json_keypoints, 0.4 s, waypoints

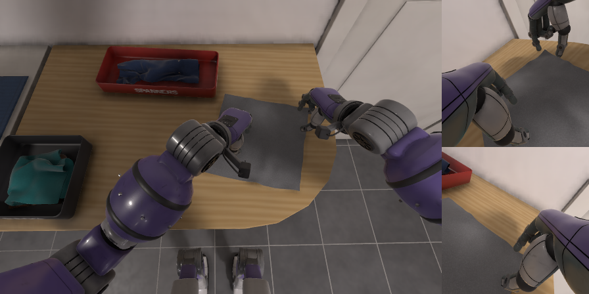R 448 -215 51, 13 15 -98, 99 3 14, 26, tips 15 18 125, 15 75 125, 6 44 75, -10 40 66. L 383 -55 48, 5 -21 -98, -90 41 -13, 26, tips 15 -18 124, 15 -75 125, 6 -43 75, -10 -40 66. Base. Head 0 66. Camera 147 0 536, 41 0 -91, 0 -100 0
{"right": {"points": [432.6, -233.5, 168.7, 425.4, -216.0, 48.0, 470.8, -214.6, 54.2], "thumb": [14.9, 18.4, 124.8], "index": [15.3, 75.0, 125.3], "middle": [6.2, 43.5, 74.7], "ring": [-10.0, 40.1, 65.7]}, "left": {"points": [376.8, -30.4, 165.2, 361.9, -45.8, 44.9, 403.9, -64.6, 51.1], "thumb": [14.9, -18.0, 124.3], "index": [15.4, -75.4, 125.0], "middle": [6.2, -43.4, 74.5], "ring": [-9.8, -39.9, 65.9]}, "base": [0.0, 0.0, 0.000], "head": [-0.001, 1.153]}

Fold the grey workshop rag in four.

{"right": {"points": [395.8, -219.7, 157.2, 377.3, -194.5, 39.1, 422.3, -203.9, 39.0], "thumb": [15.1, 18.2, 124.3], "index": [15.2, 74.5, 125.0], "middle": [6.2, 42.9, 74.3], "ring": [-10.0, 40.1, 65.6]}, "left": {"points": [429.1, 6.6, 157.0, 403.1, -9.6, 38.7, 448.4, -19.6, 39.2], "thumb": [14.6, -18.2, 124.3], "middle": [5.7, -44.0, 74.3], "ring": [-9.9, -40.2, 65.6]}, "base": [0.1, 0.0, 0.000], "head": [-0.001, 1.150]}
